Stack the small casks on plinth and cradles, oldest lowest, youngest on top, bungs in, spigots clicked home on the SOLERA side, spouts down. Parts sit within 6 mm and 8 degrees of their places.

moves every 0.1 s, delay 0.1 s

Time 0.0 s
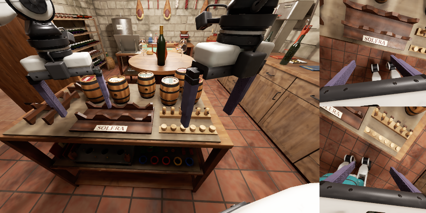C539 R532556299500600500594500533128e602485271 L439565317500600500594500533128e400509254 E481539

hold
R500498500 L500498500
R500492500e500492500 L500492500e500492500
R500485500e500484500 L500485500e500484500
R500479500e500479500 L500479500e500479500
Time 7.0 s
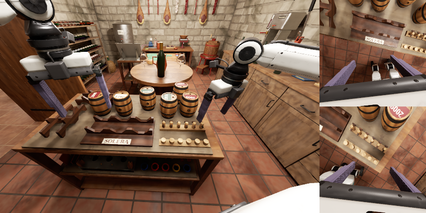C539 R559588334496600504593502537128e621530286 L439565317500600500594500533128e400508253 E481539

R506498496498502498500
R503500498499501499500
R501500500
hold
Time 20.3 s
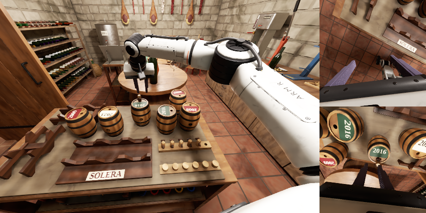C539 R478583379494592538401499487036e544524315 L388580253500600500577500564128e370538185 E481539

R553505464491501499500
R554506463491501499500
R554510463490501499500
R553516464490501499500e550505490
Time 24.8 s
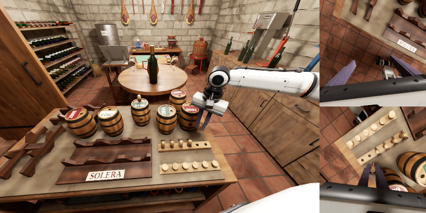C539 R551609335500600500420499560020e614536295 L388580253500600500577500564128e370538185 E481539

R498473515499549500500e492490506
R498473516500549500500e490489507
R498474517500550500500e490490507
R498475518500550500500e489488507
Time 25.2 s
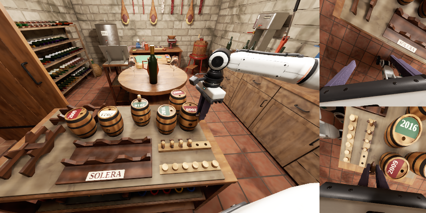C539 R550597342500600500481500598020e611531298 L388580253500600500577500564128e370538185 E481539

R498477520500549500500e487488508
R497480523500549500500e484490510
R497485526500549500500e482490511
R497490529500549500500e481492511
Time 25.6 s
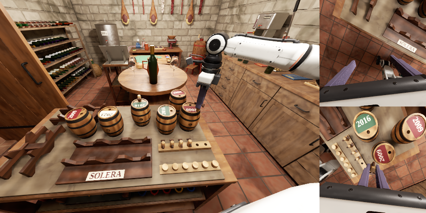C539 R548586352499600500561501579020e605526302 L388580253500600500577500564128e370538185 E481539

R497495530500550500500e479494512
R496500531501550499500e477496512
R496504533501542499500e475498513
R496507533501530500500e474501513
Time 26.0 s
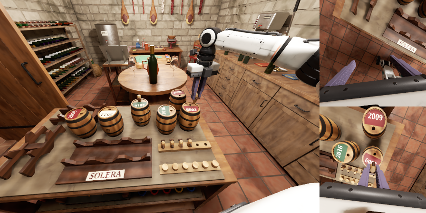C539 R547584366500600500599500517020e595523307 L388579253500600500577500564128e370538185 E481539

R497507526501518500500
R499504512501507500500
R500500503
hold
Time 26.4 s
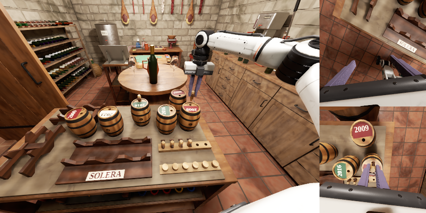C539 R546586374500600500600500494020e586524311 L388579253500600500577500564128e370538185 E481539

R500500500
R500505499
R500512498
R500516497500501500500
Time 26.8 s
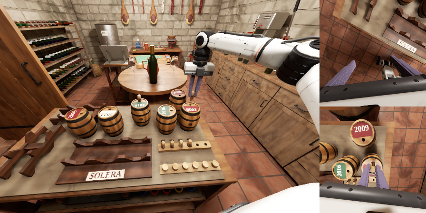C539 R546587374500600500600500494020e587524311 L388579253500600500577500564128e370538185 E481539

R500516498
R500514499
R500513499
R500512499
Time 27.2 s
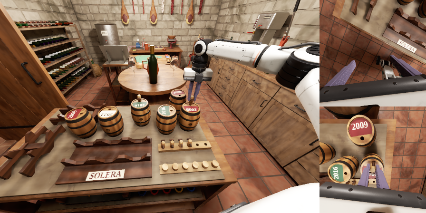C539 R546594373500600500600500493020e588527311 L388579253500600500577500564128e370538185 E481539

R500511500
R500508501
hold
hold
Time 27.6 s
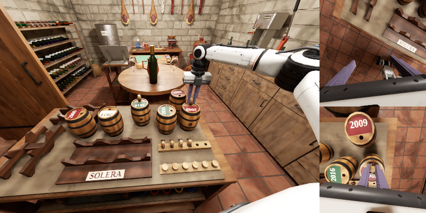C539 R546598374500600500600500493020e589529312 L388579253500600500577500564128e370538185 E481539

hold
R500505500
R500509500
R500512500
R501515500
hold
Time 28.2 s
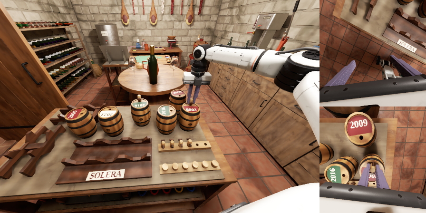C539 R546598374500600501600500493020e589529312 L388580253500600500577500564128e370538185 E481539

R501513500
R501509500
R501504500
R501500500e499496500
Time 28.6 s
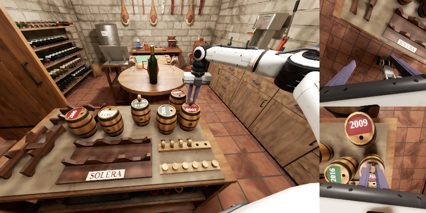C539 R546598374500600501600500493020e589529312 L388580253500600500577500564128e370538185 E481539

R500498500
R500497500
hold
hold
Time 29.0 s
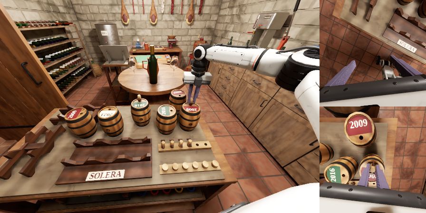C539 R546598373500600500600500493020e589528311 L388579253500600500577500564128e370538184 E481539

hold
R499497499500500500516
hold
R500498500
R501500500499500500500
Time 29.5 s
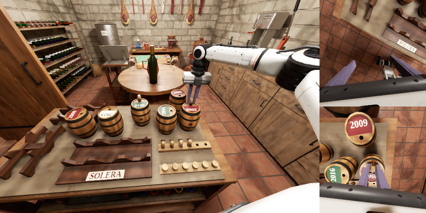C539 R546598373500600501600500493032e589528311 L388579253500600500577500564128e370538185 E481539

R500497500
R500489499
R500478498
R500467497
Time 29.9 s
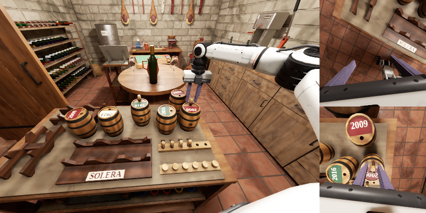C539 R546596373500600500600500493036e588527311 L388580253500600500577500564128e370538184 E481539

R498470486501499500500
R496486467503498500500e527490484
R495502453504497500500
R494515448505496500500
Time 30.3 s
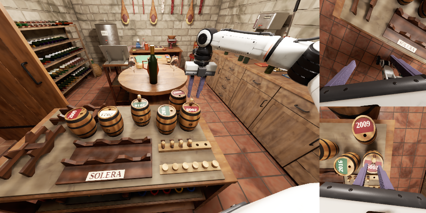C539 R545585366500600503600500495036e594522308 L388580253500600500577500564128e370538184 E481539

R493527450506496500500
R493538455506496500500
R495545460505495501500
R496549464505495501500e514515491
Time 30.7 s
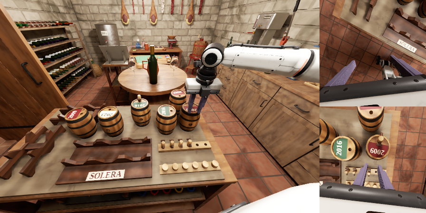C539 R542595345500599513600500501036e608527300 L388580253500600500577500564128e370538185 E481539

R495547468505496500500
R495539472504497500500
R497529479
R499514489
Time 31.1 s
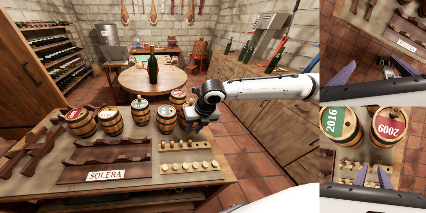C539 R540615331499598521600500507036e612533298 L388580253500600500577500564128e370538185 E481539

hold
hold
hold
R500511500
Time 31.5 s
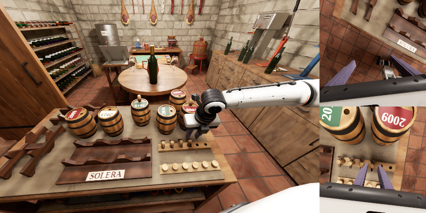C539 R540619328499598521600500507036e612535298 L388580253500600500577500564128e370538185 E481539

R500521500
R500525499
R499523500
R500519500e496503504
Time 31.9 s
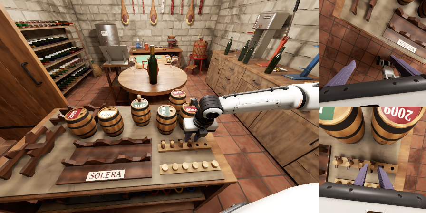C539 R540626328499598520600500507036e611537299 L388580253500600500577500564128e370538184 E481539

R500514500
R500507500
hold
hold
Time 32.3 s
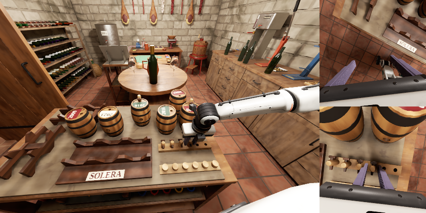C539 R540632328499598520600500507036e609538300 L388580253500600500577500564128e370538185 E481539

hold
R500500500500500500465
hold
hold
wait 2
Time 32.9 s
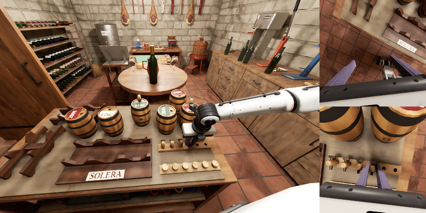C539 R540632328499598520600500507020e610538300 L388580253500600500577500564128e370538185 E481539

hold
R500496500
R500488500
R499476503
R499465507
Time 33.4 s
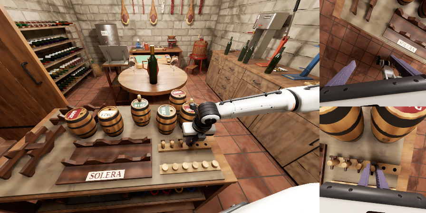C539 R540630328498598520600500507020e610538300 L388580253500600500577500564128e370538185 E481539

R499457515500499500500
R498452527500498500500e497482499
R497450535500497499500e493480503
R497449537500497499500e488481506
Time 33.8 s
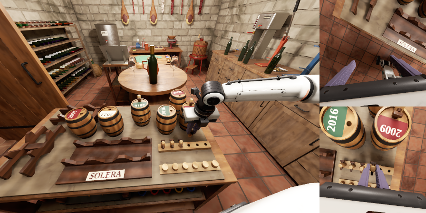C539 R539612335498598521600501509020e611532298 L388580253500600500577500564128e370538185 E481539

R497449537500497500500e486483507
R497449537500497500500e484481507
R496453540500497500500
R496459545501496500500
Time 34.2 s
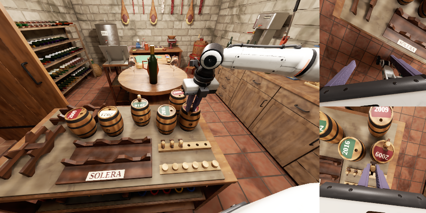C539 R538589351497598520599501514020e605524301 L388580253500600500577500564128e370538185 E481539

R496474551501496499500
R495491558501497499500
R494507561501497500500e458503521
R496518559502497500500
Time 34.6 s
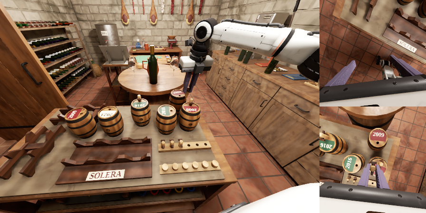C539 R536577373496598518598500519020e591520308 L388580253500600500577500564128e370538185 E481539

R497521554
R497519546502499499500
R498514532
R499508515
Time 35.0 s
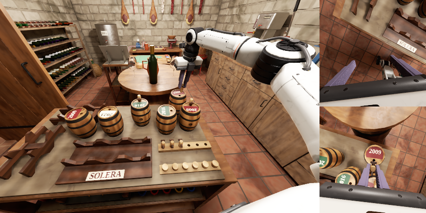C539 R533584395495598518597501523020e570526316 L388579253500600500577500564128e370538185 E481539

R501503505
R502500501501500500500
hold
hold
